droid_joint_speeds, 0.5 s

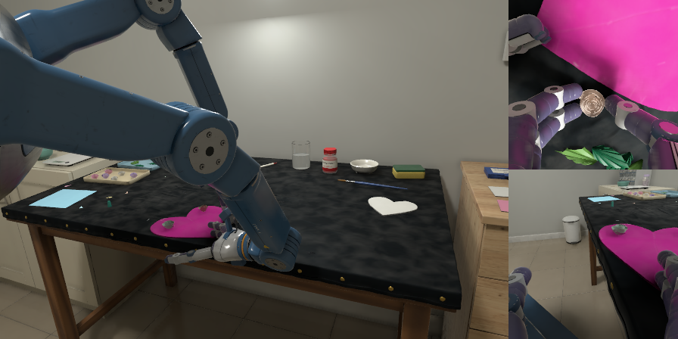R joints 73 -21 42 67 -83 -59, 403 171 21, -58 79 -21, 80 60 2, 126, tips 0 -75 146, 12 74 147, -12 74 146. L joints 116 9 97 -11 -18 -85, 521 272 20, 0 -1 -100, -5 100 -1, 23, tips 0 21 145, 12 -19 147, -12 -19 147. Torso joints 732. Camera 288 -565 425, 33 89 -30, 93 -36 -5

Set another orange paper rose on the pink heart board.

[0.00, 0.00, 0.00, 0.00, 0.00, 0.00, 0.00, 0.000, 0.000, 0.000, 0.000, 0.000, 0.000, 0.000, 0.000, 0.000, 0.02, 0.00, 0.01, -0.01, -0.01, 0.01, 0.85, 0.000, -0.003, -0.002, 0.000, 0.002, -0.002, 0.000, 0.002, -0.002, 0.000]
